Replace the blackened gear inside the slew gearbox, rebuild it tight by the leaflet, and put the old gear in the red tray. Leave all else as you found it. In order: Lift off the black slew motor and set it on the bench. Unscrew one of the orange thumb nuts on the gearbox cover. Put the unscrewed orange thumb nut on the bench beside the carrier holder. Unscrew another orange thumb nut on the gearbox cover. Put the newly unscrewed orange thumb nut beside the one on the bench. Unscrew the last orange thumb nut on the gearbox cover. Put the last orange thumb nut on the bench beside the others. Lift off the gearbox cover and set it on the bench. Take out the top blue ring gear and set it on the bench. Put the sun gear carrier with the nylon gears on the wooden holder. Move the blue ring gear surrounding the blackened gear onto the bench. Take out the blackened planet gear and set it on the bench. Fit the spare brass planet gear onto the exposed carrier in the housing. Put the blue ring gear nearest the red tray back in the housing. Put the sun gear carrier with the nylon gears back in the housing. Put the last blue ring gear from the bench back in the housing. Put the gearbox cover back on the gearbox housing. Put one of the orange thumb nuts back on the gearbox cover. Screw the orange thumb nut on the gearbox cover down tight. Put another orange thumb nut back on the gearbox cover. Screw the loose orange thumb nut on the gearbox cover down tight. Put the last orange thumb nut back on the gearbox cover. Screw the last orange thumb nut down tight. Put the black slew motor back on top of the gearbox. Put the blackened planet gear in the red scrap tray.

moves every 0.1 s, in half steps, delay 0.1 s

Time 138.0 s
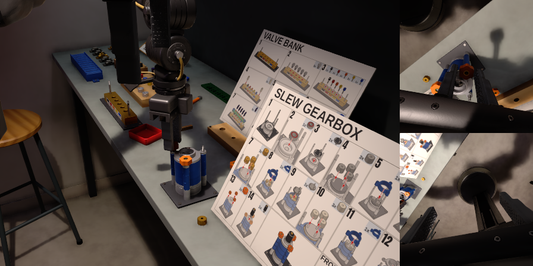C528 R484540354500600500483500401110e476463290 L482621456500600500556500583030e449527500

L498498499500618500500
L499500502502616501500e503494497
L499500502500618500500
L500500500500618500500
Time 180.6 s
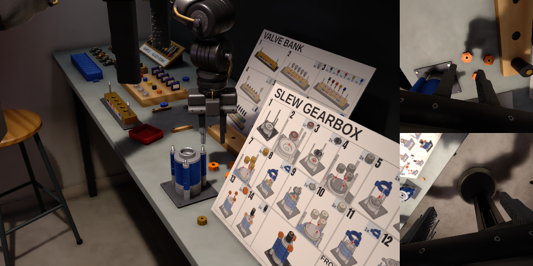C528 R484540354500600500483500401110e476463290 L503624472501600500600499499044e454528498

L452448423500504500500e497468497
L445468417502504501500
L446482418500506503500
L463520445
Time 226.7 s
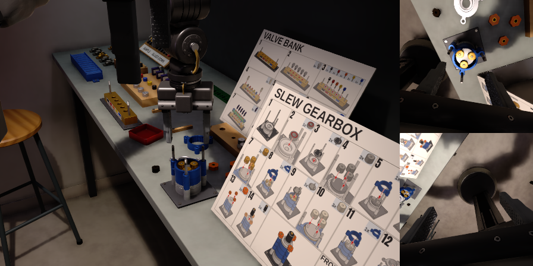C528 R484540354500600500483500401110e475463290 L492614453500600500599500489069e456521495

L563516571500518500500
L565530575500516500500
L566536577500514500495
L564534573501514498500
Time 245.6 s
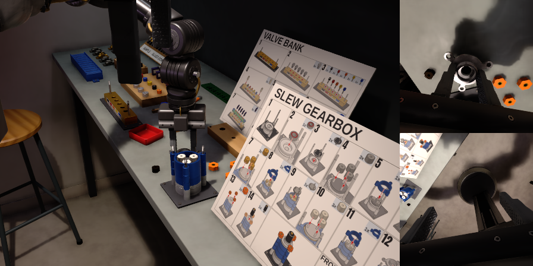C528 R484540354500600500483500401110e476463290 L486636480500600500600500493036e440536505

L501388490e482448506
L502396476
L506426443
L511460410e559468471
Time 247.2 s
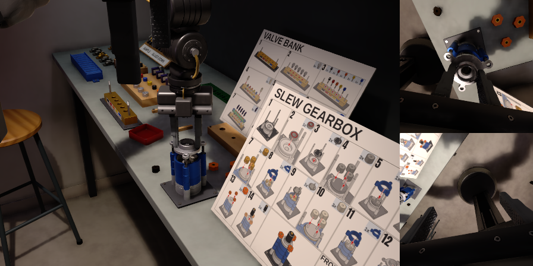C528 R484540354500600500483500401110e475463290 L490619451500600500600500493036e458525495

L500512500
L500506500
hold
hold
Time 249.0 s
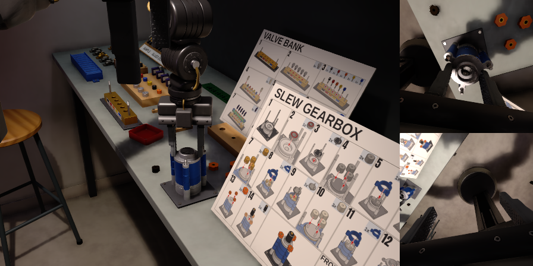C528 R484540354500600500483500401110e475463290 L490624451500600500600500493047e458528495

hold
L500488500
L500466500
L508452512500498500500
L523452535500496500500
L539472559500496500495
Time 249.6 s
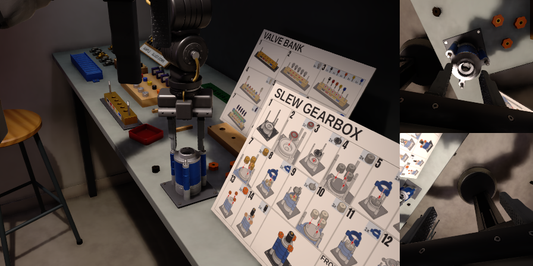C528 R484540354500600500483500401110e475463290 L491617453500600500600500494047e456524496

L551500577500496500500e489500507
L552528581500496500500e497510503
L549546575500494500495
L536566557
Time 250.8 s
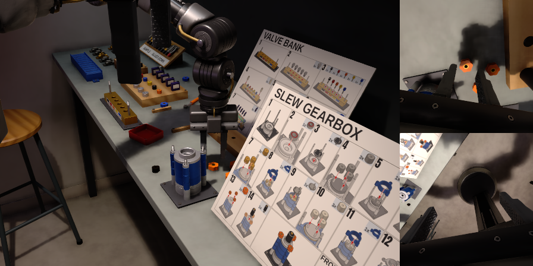C528 R484540354500600500483500401110e475463290 L505640474500600500600500501034e458536495

L498518499500508500500
L498534499500516500500
L498536499500514500500
L501524498500506500466e503522497
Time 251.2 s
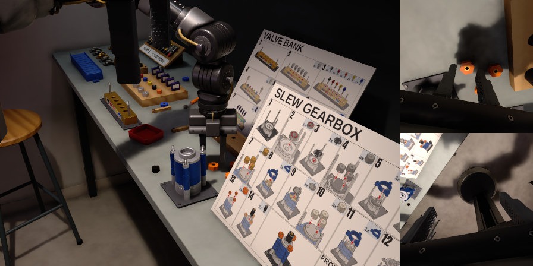C528 R484540354500600500483500401110e475463290 L505644474500600500600500494034e460539494

L498512499
hold
L500500500
hold
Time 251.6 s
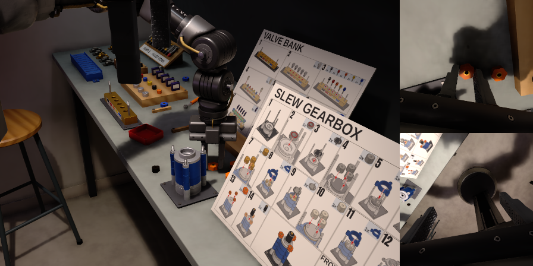C528 R484540354500600500483500401110e475463290 L504646474500600500600500493025e460541494

hold
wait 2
L500474500500484500500
L500444500500466500500
L501414498500444500500
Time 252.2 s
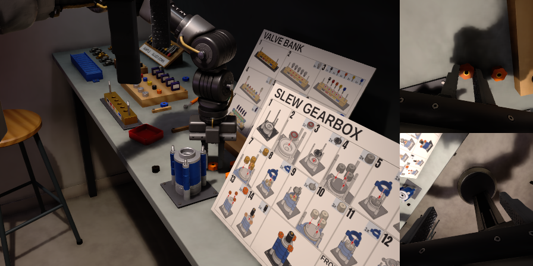C528 R484540354500600500483500401110e475463290 L505643474500600500600500500024e458539496

L498400496500430500500
L493396486500418500500e480454512
L486404473500412500500e492442501
L474432444500412503500e500452497
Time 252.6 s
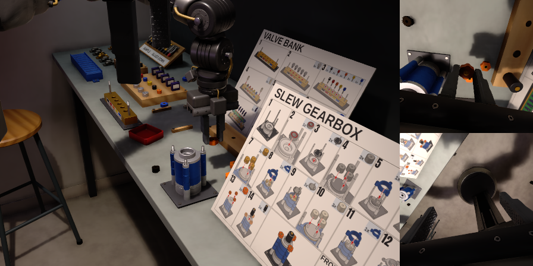C528 R484540354500600500483500401110e475463290 L504623472501600500587499550024e454529498

L462460415499414502500e514462486
L453482400499418502500e524476481
L453486400499420502500e531486479
L454498406499420502500e538496474
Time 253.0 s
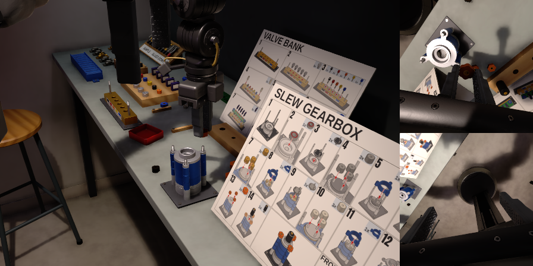C528 R484540354500600500483500401110e476463290 L496615455501600501543499590024e458524495

L460508414499422502500
L475522445499444502500
L491530477497468500500
L495532496497486500500
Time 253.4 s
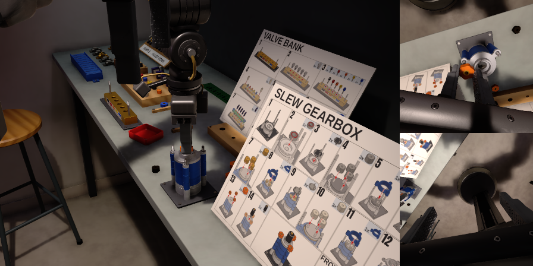C528 R484540354500600500483500401110e476463290 L489617441500600501497499600024e464526490

L499524502
L500514500500500500500
L498506499
L498502499
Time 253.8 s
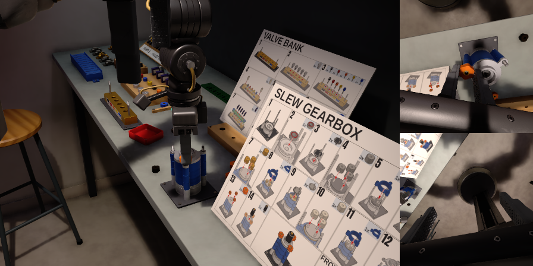C528 R484540354500600500483500401110e476463290 L489621441500600500493500600024e465528490

hold
L498502499500508500500
L498502499500546500500
L498502499500590500500e501492498
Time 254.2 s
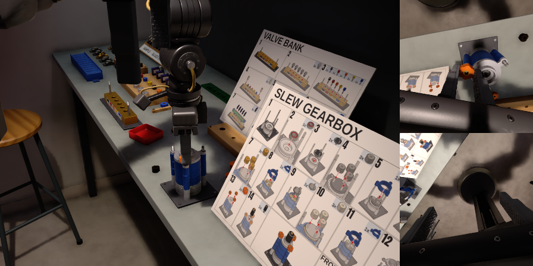C528 R484540354500600500483500401110e476463290 L489621441500600500498500600024e464528490

L498502499500614500500
L498502499502618501500
L498502499502618501500
L498502499500618500500e503494497
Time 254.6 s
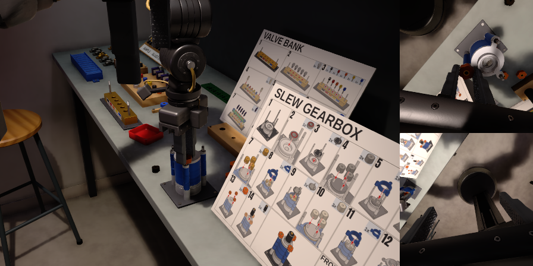C528 R484540354500600500483500401110e476463290 L489621441500600500570500572024e465527490

L498502499500616500500
L500502500500616500500
L500502500500616500500
L500502500500618500500e503496497
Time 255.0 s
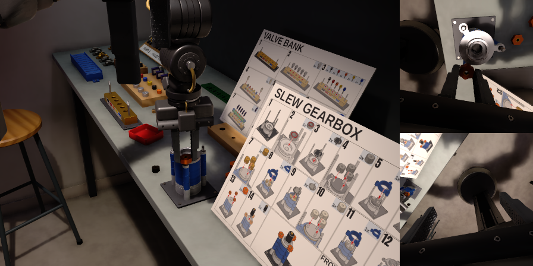C528 R484540354500600500483500401110e476463290 L489621441500600500600500497024e465526490

L500502500500618500500
L500502500500616500500
L500502500500618500500e501496498
L500502500500618500500
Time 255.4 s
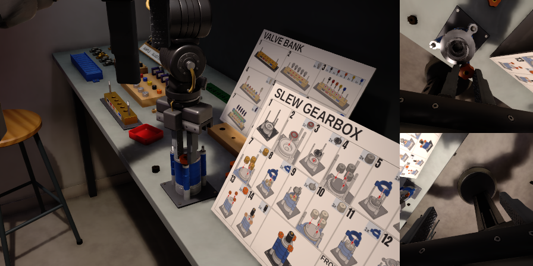C528 R484540354500600500483500401110e475463290 L489622441500600500565500424024e465525489

L500502500500618500500
L501502498500618500500e503498497
L501502498500616500500
L501502498500616500500
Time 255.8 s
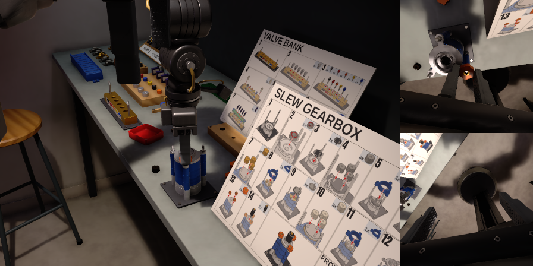C528 R484540354500600500483500401110e475463290 L489622441500600500487500401024e465525489

L501502498500618500500e503496497
L500502497500618500500
L500502497500618500500
L500502497500618500500e503494497
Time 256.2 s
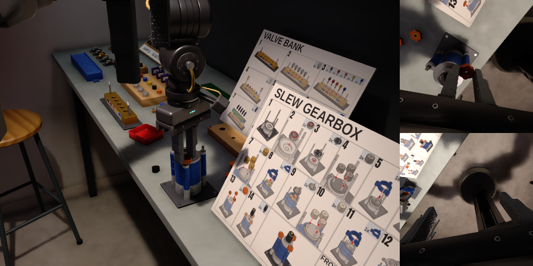C528 R484540354500600500483500401110e475463290 L489622441500600500418500443024e465524489

L500502497500618500500
L500502497500616500500
L500502497500618500500
L498502496500618500500e503494497
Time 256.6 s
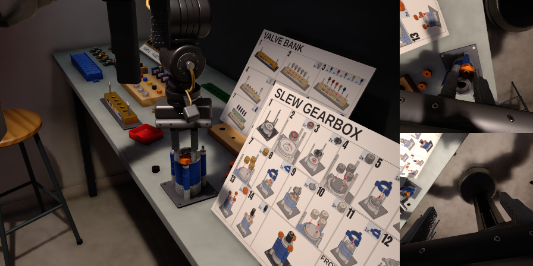C528 R484540354500600500483500401110e475463290 L489622441500600500403500524024e466523489

L498502496500610500500
L497502497500596500510
L497502497499560502506
hold
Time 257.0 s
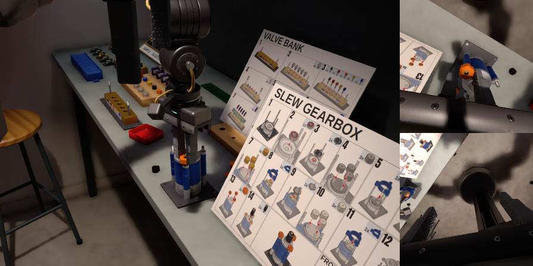C528 R484540354500600500483500401110e475463290 L489622441500600500443500582032e466523489

hold
hold
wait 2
L500500500501454498500
L500500500501406498500e503496497
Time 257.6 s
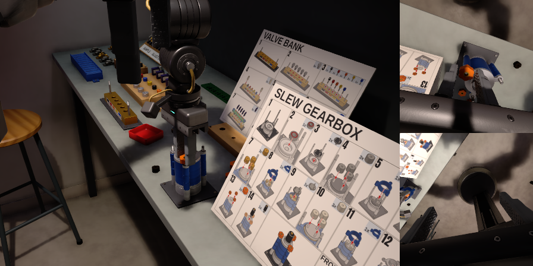C528 R484540354500600500483500401110e475463290 L489622441500600500444500583030e466523489

L500500500500386500500
L501498498500384500500
L500500500500382500500
L500500500498384499500
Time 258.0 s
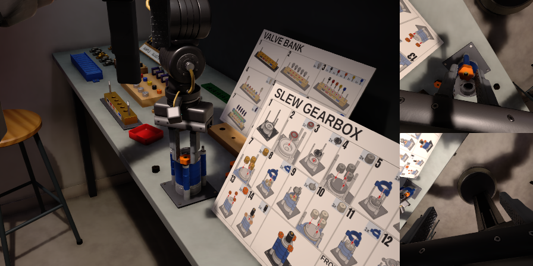C528 R484540354500600500483500401110e475463290 L489622441500600501402500517030e466524488

L500500500498384499500e496500505
L500498500500384500500
L501498498500382500500
L498500499500382500500
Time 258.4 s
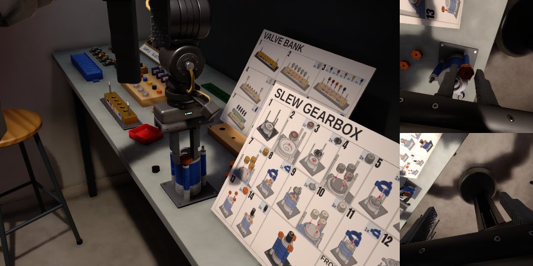C528 R484540354500600500483500401110e476463290 L489622441500600500421500438030e465524489

L500500500500384500500e499500502
L500500500500384500500
L500498500500382500500
L498498499500384500500
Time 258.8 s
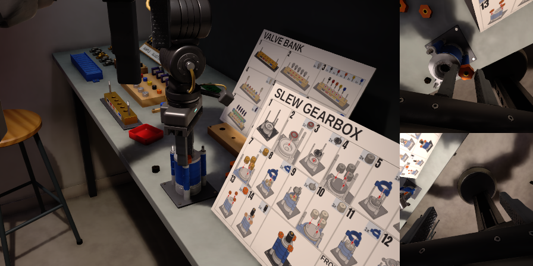C528 R484540354500600500483500401110e475463290 L489622441500600500493500400030e465525489

L500500500500384500500e500500500
L500500500500384500500
L500498500500384500500
L500500500500384500500
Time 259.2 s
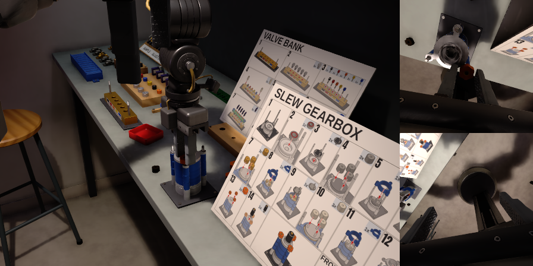C528 R484540354500600500483500401110e475463290 L489622441500600500569500428030e465526490

L500500500500384500500e501500498
L500500500500384500500
L501498498500384500500
L500500500500384500500
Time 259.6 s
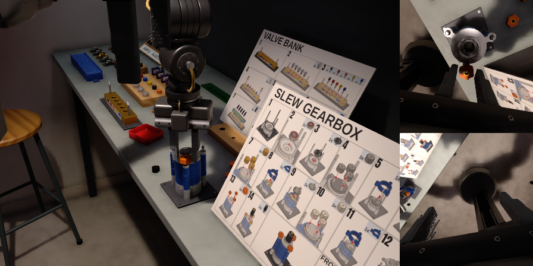C528 R484540354500600500483500401110e476463290 L489622441500600500600500502030e465527490

L500500500500382500500e500500500
L499500502500384500500
L498498499500394500500
L498500499500412500469
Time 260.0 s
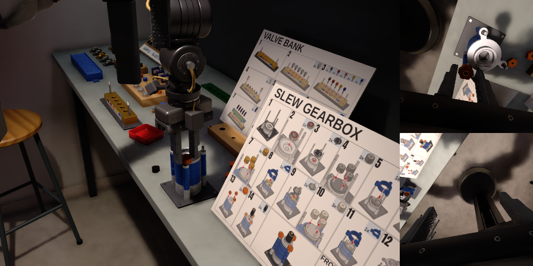C528 R484540354500600500483500401110e475463290 L489621441500600500566500575030e465527490

L500500500500446500500
L500500500500478500500
hold
hold
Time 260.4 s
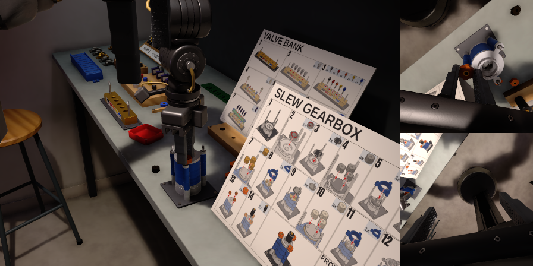C528 R484540354500600500483500401110e475463290 L489622441500600500537500593025e465528490

hold
hold
L500500500500546500500e501492498
L500500500500594500500
L500500500500616500500
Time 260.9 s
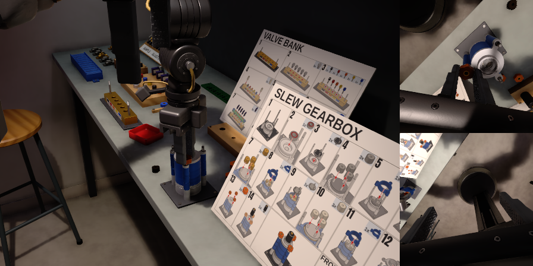C528 R484540354500600500483500401110e476463290 L489622441500600500565500576024e465527490

L500500500500616500500e500496500
L500500500500616500500
L500500500500616500500
L498500499500616500500e502494494
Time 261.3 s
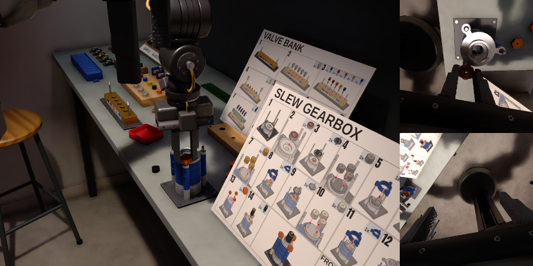C528 R484540354500600500483500401110e476462290 L489622441500600500600500503024e465527490

L498500499500616500500
L498500499502616501500
L498500499502618501500
L498500499500616500500e501496498
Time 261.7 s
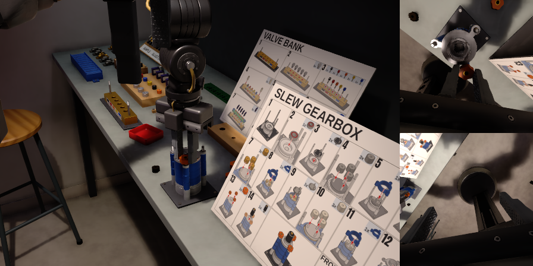C528 R484540354500600500483500401110e475463290 L489622441500600500570500428024e465526490

L498500499500618500500
L498500499502616501500
L498500499502616501500e503494500
L498500499500618500500
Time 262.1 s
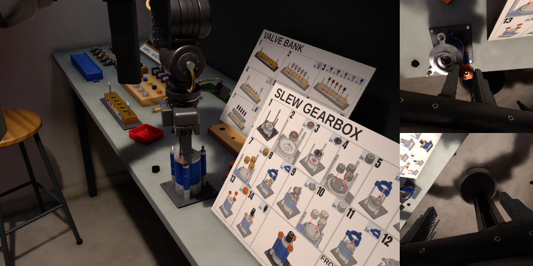C528 R484540354500600500483500401110e476463290 L489622441500600500493500400024e465525489

L498500499502616501500
L498500499502616501500e505496494
L500500500500618500500
L500500500500616500500e500492500
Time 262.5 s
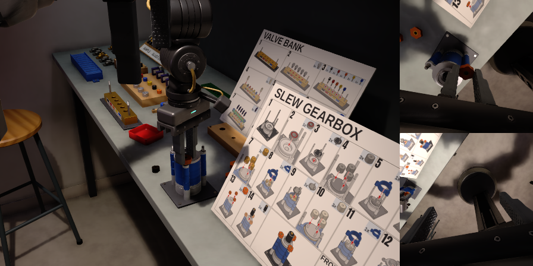C528 R484540354500600500483500401110e476463290 L489622441500600500421500438024e465524489

L500500500500616500500
L500500500500616500500
L500500500501616498500e501494498
L500500500500616500500
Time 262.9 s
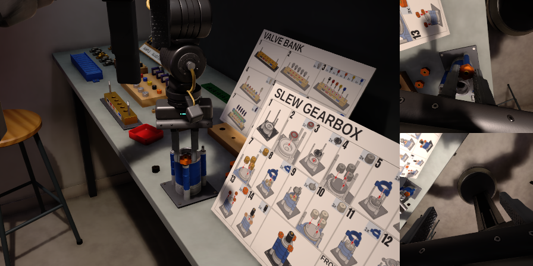C528 R484540354500600500483500401110e476463290 L489622441500600500401500517024e466523489

L500500500500614500500
L500500500500606500500
L500500500500590500510e500492500
L500498500500554500506
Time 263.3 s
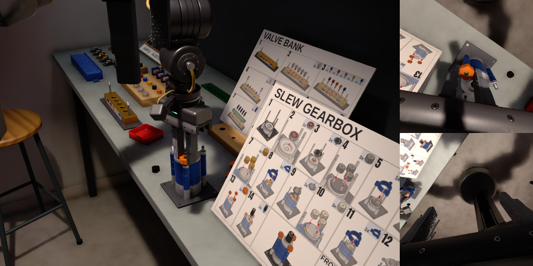C528 R484540354500600500483500401110e476463290 L489622441500600500439500579024e466523488

hold
L500500500
hold
hold
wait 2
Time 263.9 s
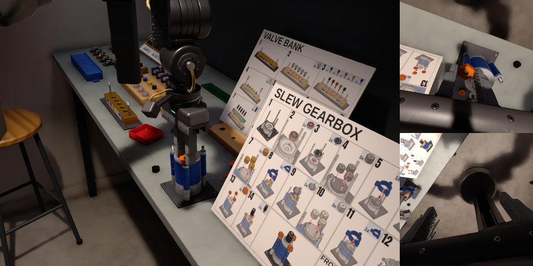C528 R484540354500600500483500401110e476463290 L489622441500600500446500584030e466522488

hold
L500500500500454500500
L500500500500408500500
L500500500500384500500e499502502
L498498499500384500500
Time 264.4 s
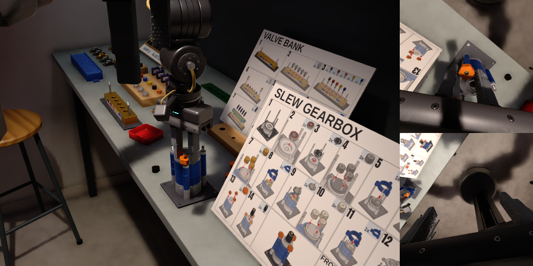C528 R484540354500600500483500401110e476463290 L489622441500600500412500547030e466523488

L498498499500382500500
L498500499500384500500
L500500500500386500500e500502500
L500500500501382498500
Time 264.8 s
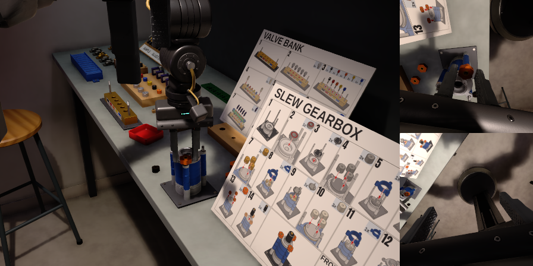C528 R484540354500600500483500401110e475463290 L489622441499600500406499466030e465524489

L500498500501382498500
L500500500500384500500e499502502
L500500500498382499500
L500500500500384500500
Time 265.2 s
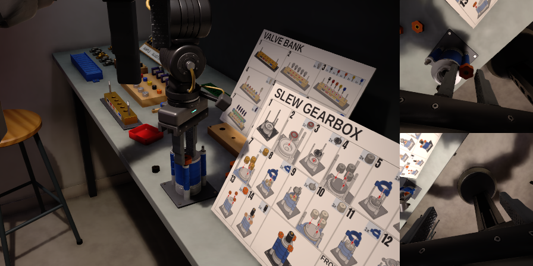C528 R484540354500600500483500401110e475463290 L489622441500600500462500407030e465524489

L500500500500384500500e501502498
L500500500500386500500
L501498498500384500500
L498500499500384500500
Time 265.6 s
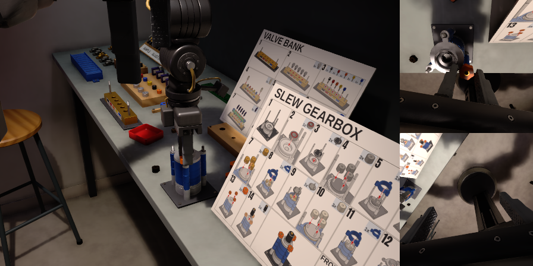C528 R484540354500600500483500401110e475463290 L489622441500600500543500410030e465525490

L500500500500382500500e500500500
L499500502500382500500
L500498500500384500500
L498498499500384500500
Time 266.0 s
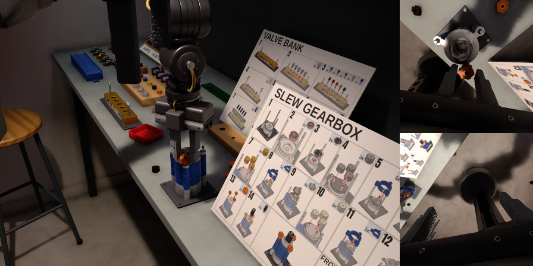C528 R484540354500600500483500401110e475463290 L489622441500600500596500471030e465526490

L500500500500382500500e501500498
L500500500500382500500
L501500498500384500500
L498500499500386500500
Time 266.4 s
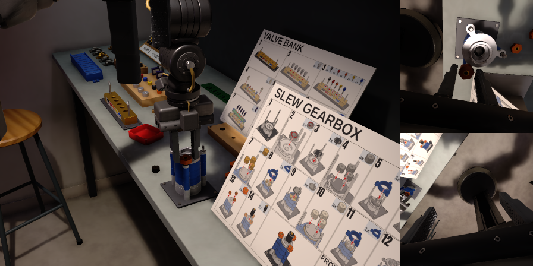C528 R484540354500600500483500401110e476463290 L489621441500600500585500552030e465527490

L500500500500396500500e500500500
L500498500500416500469
L500498500500450500500
L498500499500478500500
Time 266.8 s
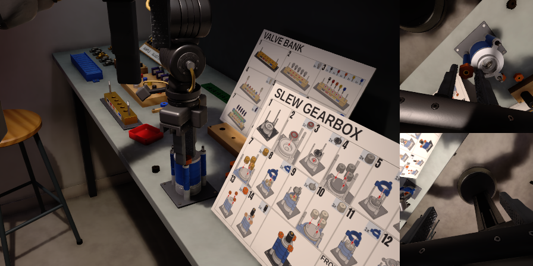C528 R484540354500600500483500401110e475463290 L489621441500600500541500591029e465527490

hold
hold
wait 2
L500500500500548500500
L500500500500594500500
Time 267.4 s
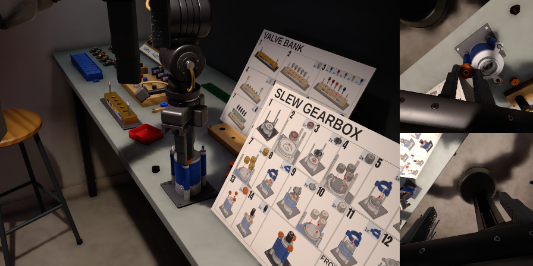C528 R484540354500600500483500401110e475463290 L489621441500600500541500591024e465527490

L500500500500614500500e500492500
L500500500500614500500
L500500500500616500500
L500500500500616500500
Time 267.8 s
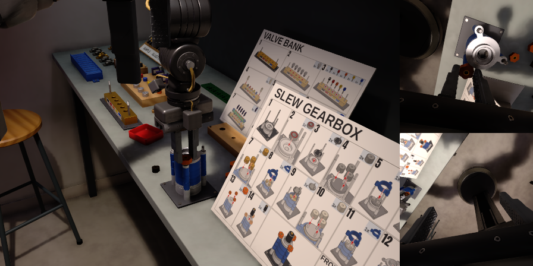C528 R484540354500600500483500401110e476463290 L489621441500600500594500533024e465527490

L500500500502618501500e505494494
L500500500502618501500
L500500500500618500500
L500500500500616500500e500494500
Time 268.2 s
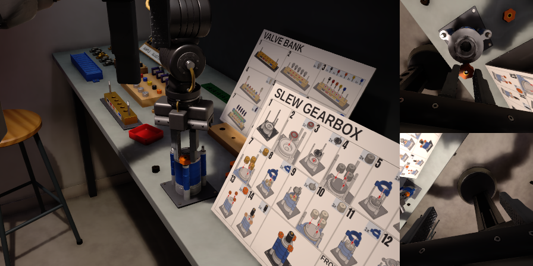C528 R484540354500600500483500401110e475463290 L489621441500600500587500451024e465526490

L500500500500616500500
L500500500500616500500
L500500500500618500500e501496498
L500500500500616500500
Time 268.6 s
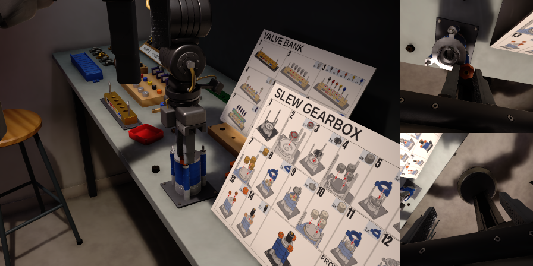C528 R484540354500600500483500401110e476463290 L489621441500600500523500403024e465525490

L500500500500616500500
L500500500501618498500e501494498
L500500500501618498500
L500500500500616500500
